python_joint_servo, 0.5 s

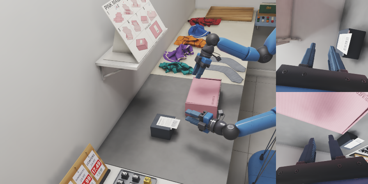R joints -15 24 93 8 -94 -17, 624 -40 204, 35 24 -90, -56 83 0, 35. L joints 28 6 77 96 -52 -10, 625 304 170, 91 -41 0, 0 0 -100, 35. Torso joints 761. Base. Camera 487 1415 1076, 28 -78 -56, -96 -27 -9
right.servo_j([-0.257, 0.426, 1.632, 0.142, -1.639, -0.301])
right.gripper.move(0.035)
left.servo_j([0.483, 0.105, 1.336, 1.670, -0.908, -0.167])
left.gripper.move(0.035)
torso.move(0.761)
base.move(0.000, 0.000, 0.000)

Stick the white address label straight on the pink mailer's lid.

right.servo_j([-0.257, 0.481, 1.703, 0.145, -1.763, -0.282])
left.servo_j([0.485, 0.101, 1.355, 1.659, -0.909, -0.147])
torso.move(0.715)
